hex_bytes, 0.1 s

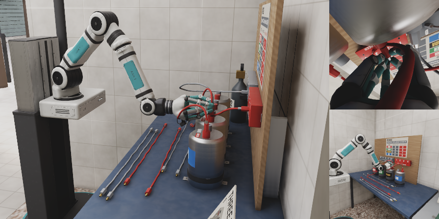R 183 375 1235, 97 -4 -23, 0 -99 16, 12, tips 0 -6 149, 27 -5 146, 15 18 148, 0 12 151, 1 4 146. Base. Camera 635, 0 29 96, 100 0 0

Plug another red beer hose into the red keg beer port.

800800800800800800C988007EC80B80080080080680F8077FB8168187E97F981A800800800
